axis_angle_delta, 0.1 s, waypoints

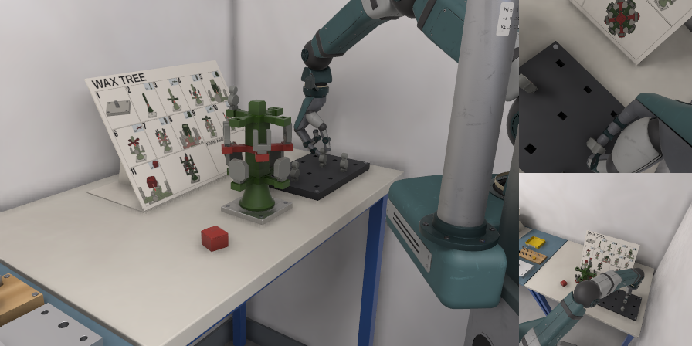R 598 222 863, -38 -47 -80, 51 62 -60, 7, tips 15 31 124, 15 61 126, 7 44 72. Base. Camera -572 439 1220, 94 -5 -34, -5 -100 1

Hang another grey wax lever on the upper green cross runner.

position: 0.0 0.0 2.0; rotation: 0.65 0.12 -0.75 0.5; gripper: 0.0; thumb: 0.0 0.7 -0.2; index: 0.1 -0.7 -0.2; middle: 0.0 0.0 -0.2
base: 0.0 0.0 0.0
